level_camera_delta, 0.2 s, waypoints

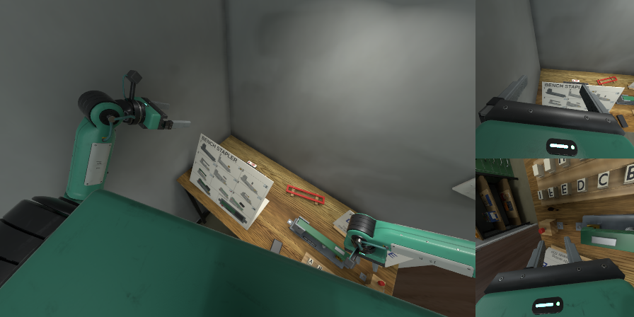R 473 719 58, 41 83 -38, -66 55 51, 40. L -213 361 461, 53 57 63, 73 9 -68, 110. Base. Camera 835, 0 80 60, 100 0 0

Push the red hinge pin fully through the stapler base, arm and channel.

R507502493509513493500 L500500500 B500500500
